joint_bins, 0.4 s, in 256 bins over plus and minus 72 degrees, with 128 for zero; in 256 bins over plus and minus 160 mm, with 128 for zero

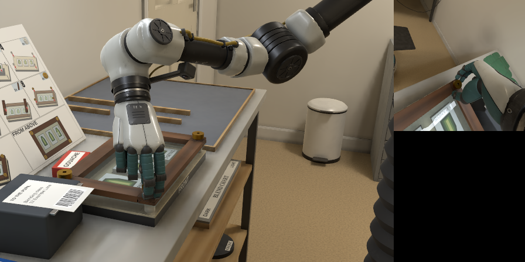R joints 35 34 67 61 -88 -63, 529 -411 69, -1 0 -100, 60 80 -1, 32, tips 15 23 125, 24 70 126, 6 70 125, -10 40 66, -21 40 59. Torso joints 389. Base. Camera 1056 69 434, -76 -55 -35, -60 80 3

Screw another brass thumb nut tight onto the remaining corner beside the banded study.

134 126 119 127 122 116 84 128 128 128 128 128 128 128 128 128 128 128 128 128 128 128 128 128 128 128
